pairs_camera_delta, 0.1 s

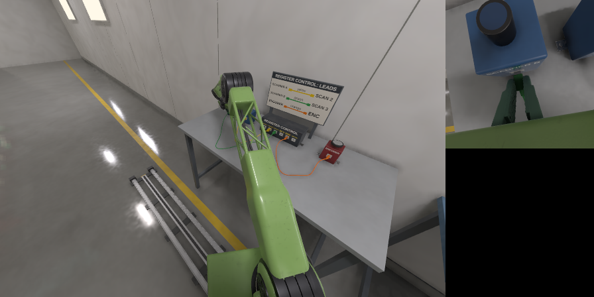R 59 -309 1278, 35 43 83, 71 46 -53, 15. Base. Head -7 41. Camera 654, 0 -75 -66

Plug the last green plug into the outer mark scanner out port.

position x=+6 y=-4 z=+4 rotation rx=+0.3 ry=+0.1 rz=-0.2 grip=-7 | base forward=+0 left=+0 turn_left=+0.0
